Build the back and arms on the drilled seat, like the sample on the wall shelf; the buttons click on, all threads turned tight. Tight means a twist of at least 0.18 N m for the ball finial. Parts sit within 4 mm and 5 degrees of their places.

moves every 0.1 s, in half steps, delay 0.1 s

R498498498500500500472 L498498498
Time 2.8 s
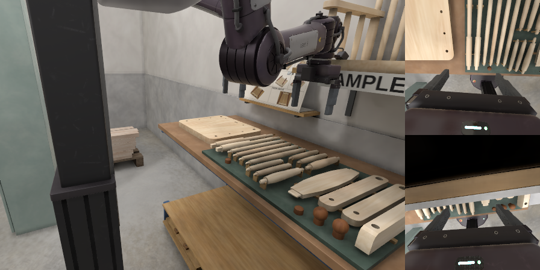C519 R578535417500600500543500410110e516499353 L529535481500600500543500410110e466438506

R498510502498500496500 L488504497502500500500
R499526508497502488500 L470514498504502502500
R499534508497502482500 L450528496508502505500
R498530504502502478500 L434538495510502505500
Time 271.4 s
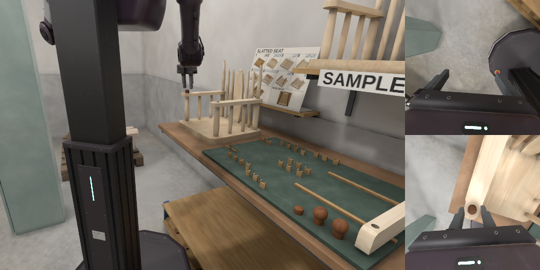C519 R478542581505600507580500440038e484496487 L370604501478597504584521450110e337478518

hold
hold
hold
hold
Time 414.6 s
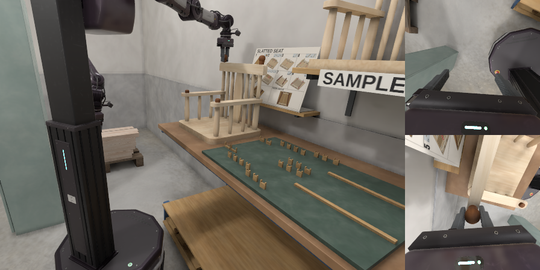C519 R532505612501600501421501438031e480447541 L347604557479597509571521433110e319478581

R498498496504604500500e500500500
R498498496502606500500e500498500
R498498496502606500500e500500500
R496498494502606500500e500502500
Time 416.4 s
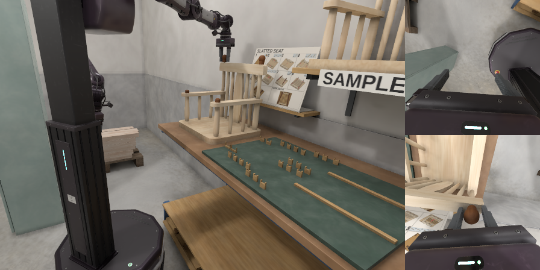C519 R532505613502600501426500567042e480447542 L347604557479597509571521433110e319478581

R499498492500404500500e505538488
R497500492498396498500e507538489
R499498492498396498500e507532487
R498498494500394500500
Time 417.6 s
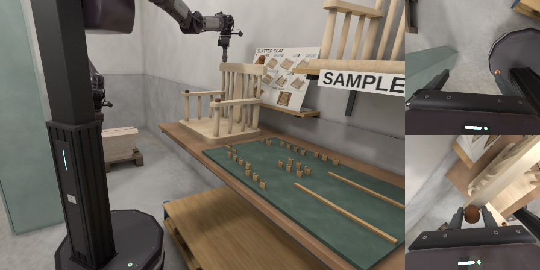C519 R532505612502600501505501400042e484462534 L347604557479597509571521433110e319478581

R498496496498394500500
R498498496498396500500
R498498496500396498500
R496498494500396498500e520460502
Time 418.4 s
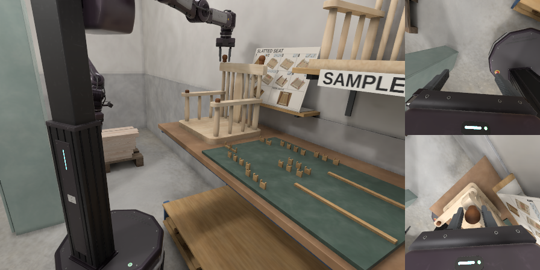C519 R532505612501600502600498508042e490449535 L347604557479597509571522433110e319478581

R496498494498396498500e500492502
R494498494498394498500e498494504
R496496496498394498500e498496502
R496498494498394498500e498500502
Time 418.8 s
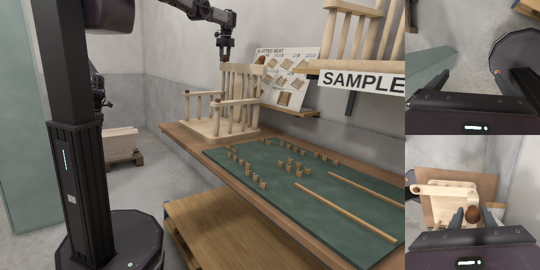C519 R532505612501600501563498577042e490448535 L347604557479597509571522433110e319478581

R496498494498396500500e498498502
R496498494500396500500
R496498494500394498500e500494502
R496498494500394498500e498502502
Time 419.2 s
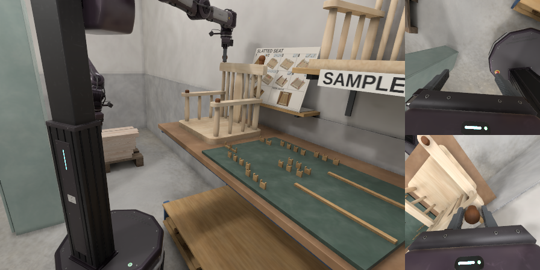C519 R532505612501600501489499599042e491447535 L347604557479597509571522433110e319478581

R494498494498394498500e498498502
R496496494498394498500e498498502
R496496494500394498500e500494502
R496498494500394498500e500494502
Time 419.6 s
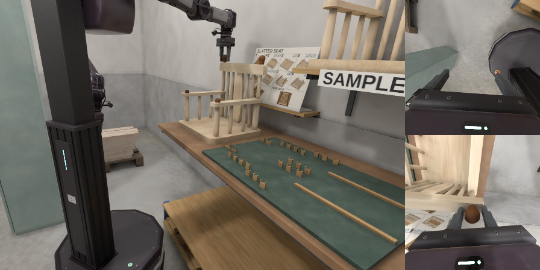C519 R532505612501600501421500561042e490447535 L347604557479597509571522433110e319478581

R498498494500418498500
R496498494500462500500
hold
R496498494500500500500
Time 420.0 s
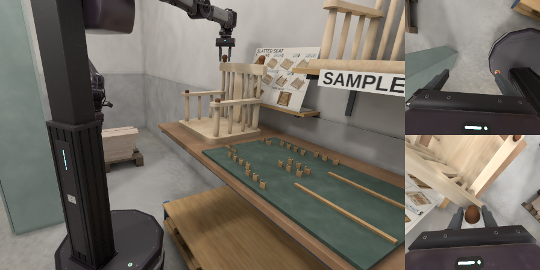C519 R532504612501600502404501528042e491446535 L347604557479597509571522433110e319478581

R496498494
hold
R496498494500500500460
R496498494500500500460
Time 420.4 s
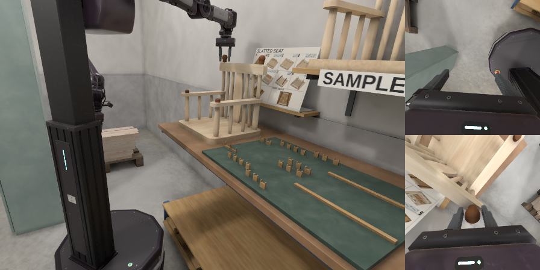C519 R532505612501600501404501528042e491446535 L347604557479597509571521433110e319478581

R496498494500500500460
R494498494500500500460
hold
hold
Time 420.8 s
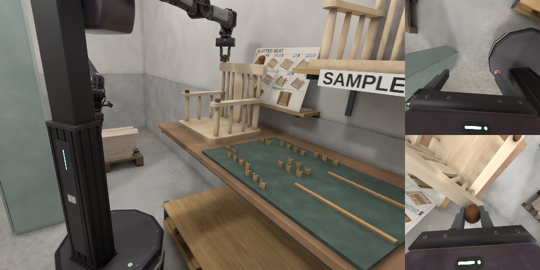C519 R532504612501600501404501528031e491446535 L347604557479597509571522433110e319478581

R496498494502524500500
R496498494502566502500
R496498494502596502500e490530501
R494498494502604502500
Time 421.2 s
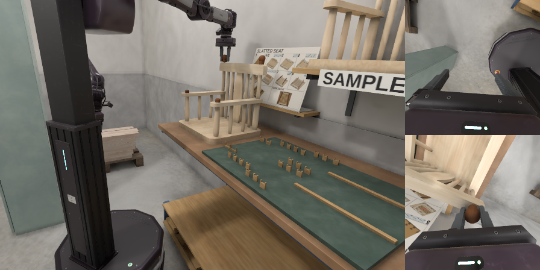C519 R532504612502600501424501565031e490450535 L347604557479597509571522433110e319478581

R494498496502606502500
R496498496504606502500
R496498496504604502500
R496498496504604502500
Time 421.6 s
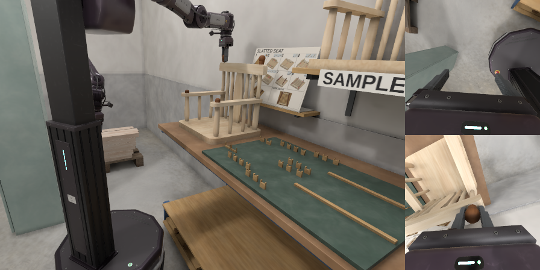C519 R532504612501600501494499600031e486458535 L347604557479597509571522433110e319478581

R496500496504606502500
R496500498504606500500
R498500498502604500500
R498500498502604500500
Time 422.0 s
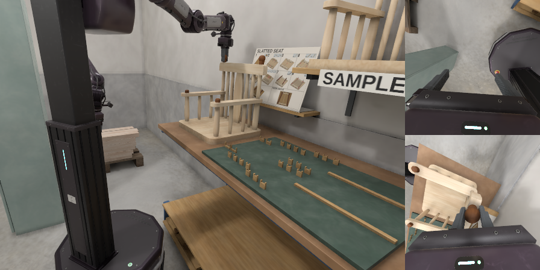C519 R532504612501600501568499573031e484461535 L347604557479597509571522433110e319478581

R498500498504604500500
R498500498504604500500
R498500498502604500500
R498500498502604500500e493470517
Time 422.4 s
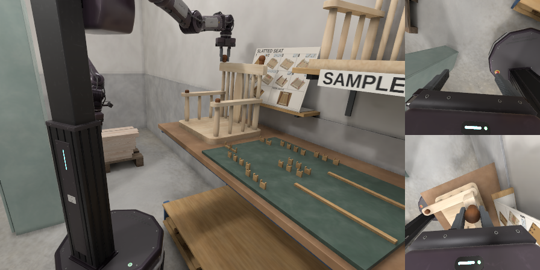C519 R532505612501600501600499502031e482461536 L347604557479597509571522433110e319478581

R498500498502606500500
R498500496500606502500
R496500496500604502500
R496500496502604502500
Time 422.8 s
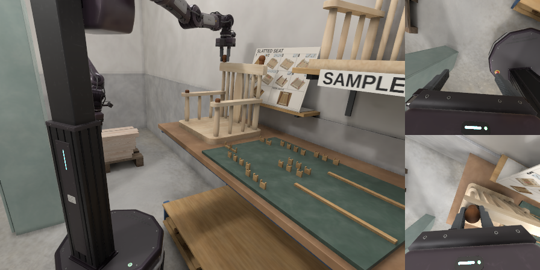C519 R532505612502600501571499430031e481454539 L347604557479597509571521433110e319478581

R496500496502604502500
R496500496502604504500
R496500496504604502500e500484504
R496500496504606502500e500508498
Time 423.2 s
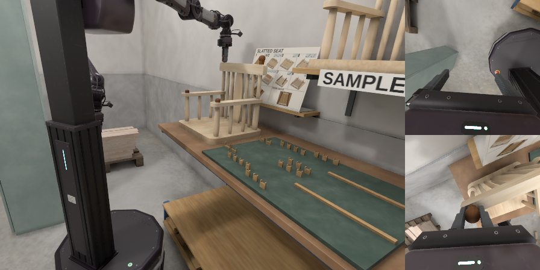C519 R532505612502600500500500400031e480447542 L347604557479597509571521433110e319478581

R498500496504606502500e500506498
R498500496504604502500e500502498
R498500496504604500500e498500500
R498500496504606500500e500502500
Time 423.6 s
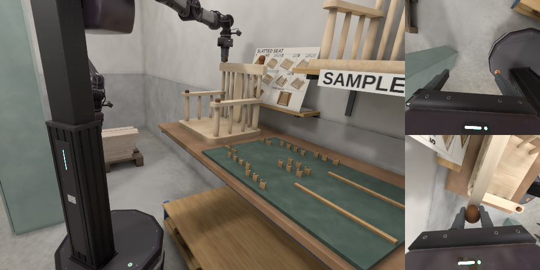C519 R532505612501600501428501430031e480447541 L347604557479597509571522433110e319478581

R498500496504606500500e500502500
R498500496502606500500e500498500
R498500496502606500500e500500500
R498500496502604500500e498500500
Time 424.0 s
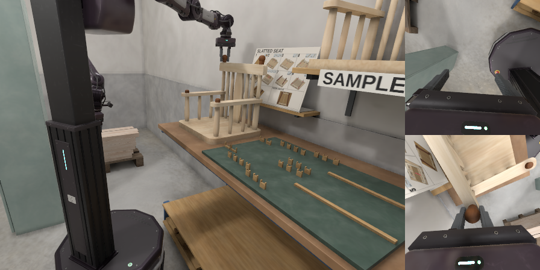C519 R532505612501600501400501504031e480448541 L347604557479597509571521433110e319478581

R498500494502604500500e502496500
R496500494502606500500e500492502
R496500494502582502500e498490502
R496500494502540502500
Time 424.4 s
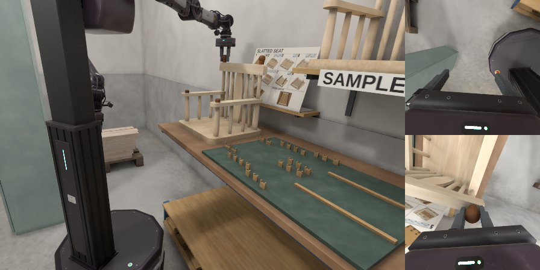C519 R532505612502600501428500569031e480447542 L347604557479597509571521433110e319478581

hold
hold
R496500496500498502511
hold
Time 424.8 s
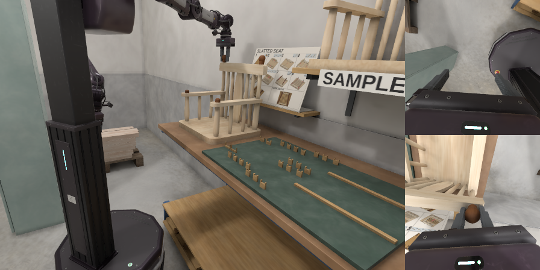C519 R532505612502600501431500572031e480446542 L347604557479597509571522433110e319478581

hold
hold
hold
hold
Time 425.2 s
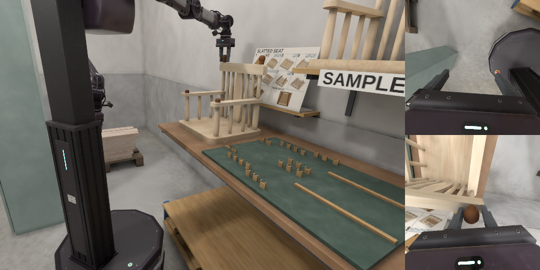C519 R532505613501600501431500572042e480446542 L347604557479597509571521433110e319478581

R499498490502494500500
R499498490500456498500e502518496
R499498492498416498500e503530492
R498498494498398498500
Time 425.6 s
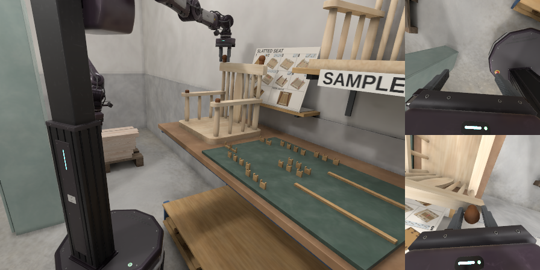C519 R532505612501600501411501546042e480450541 L347604557479597509571521433110e319478581

R498498494500394498500
R496496494500394500500
R499498492498396500500
R498498494498396498500
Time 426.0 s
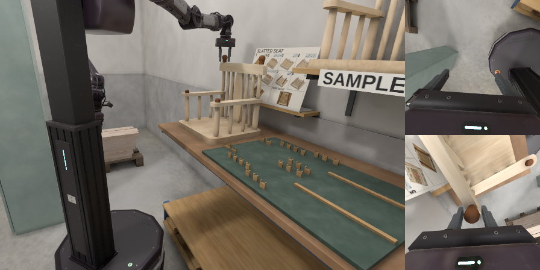C519 R532505612501600501405502468042e482458538 L347604557479597509571521433110e318478581

R498498494500396498500
R498498496500396500500
R498498496498396500500
R498498496498396498500
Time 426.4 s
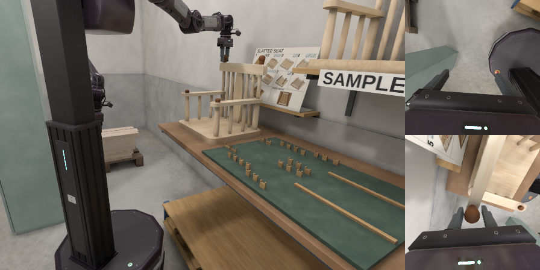C519 R532505612501600501457502410042e483462535 L347604557479597509571521433110e318478581

R498498496500396498500
R498498496500396500500
R498498496498394500500
R498498496498394498500e518468501
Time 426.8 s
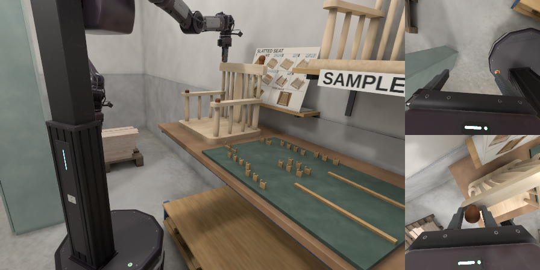C519 R532505612501600501535501406042e484461535 L347604557479597509571521433110e318478581

R498498494500396498500
R498496496500396500500
R496498496498396500500
R496498494498396498500
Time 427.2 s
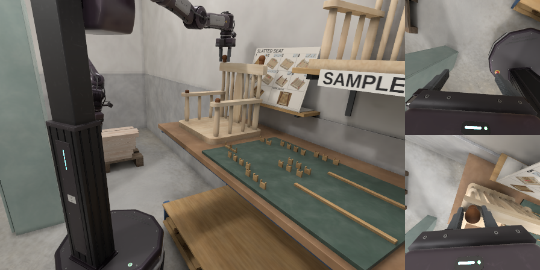C519 R532505613501600502592500460042e488455535 L347604557479597509571522433110e318478581

R496498494498396498500
R496496494498394498500
R496496494500394498500e506476500
R496498494500396500500e500496500
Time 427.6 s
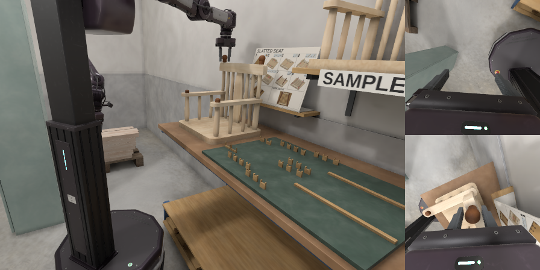C519 R532505612502600502592498538042e490447535 L347604557479597509571522433110e319478581

R496498494498396500500e496504502
R496498494498396498500e498498502
R496498496500394498500e500492502
R496498494500394498500e500496502
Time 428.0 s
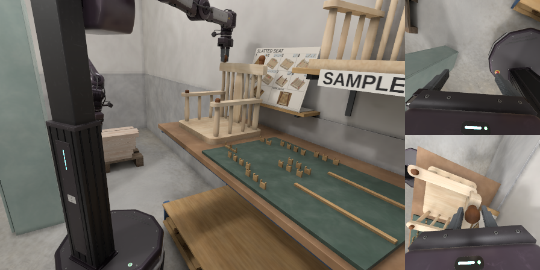C519 R532505612501600501537498593042e490448535 L347604557479597509571521433110e319478581

R496498494498394498500e498496502
R496498494498394498500e498496502
R496496494500394498500e500498500
R496498494500396498500e500500500
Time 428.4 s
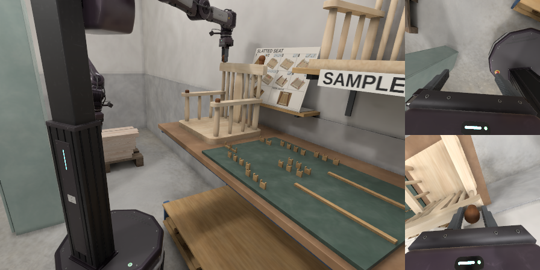C519 R532505612501600501459499591042e490448535 L347604557479597509571521433110e319478581

R496498494498396498500e500492500
R496498494498394498500e498494504
R496496494500402498500
R496498494500438500500
